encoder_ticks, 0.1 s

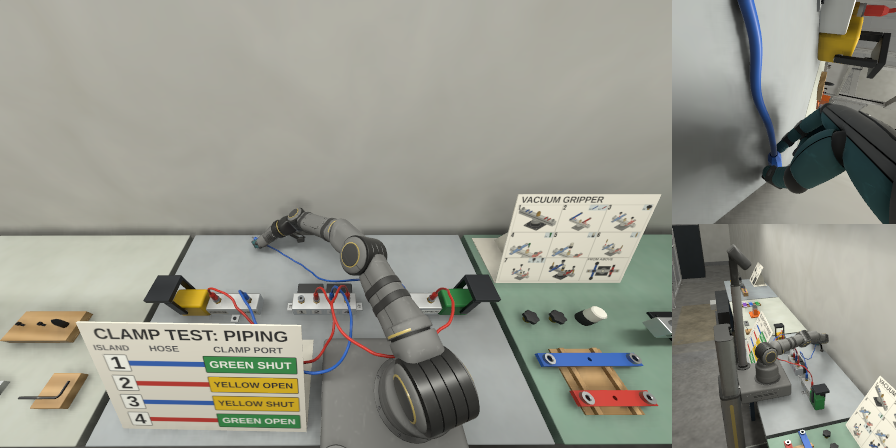R joints -16 82 37 44 31 42 -159, 541 449 11, 51 55 -66, -73 68 1, 11, tips 12 23 104, 13 56 106, 6 37 62. Torso joints 580. Base. Camera 18 159 700, 66 0 -75, -1 -100 0
1863,2980,2464,2551,2398,2526,244,11,12,23,104,13,56,106,6,37,62,580,0,0,2048

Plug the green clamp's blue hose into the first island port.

1861,2982,2463,2544,2398,2529,246,8,12,25,105,13,53,106,6,36,62,580,0,0,2048
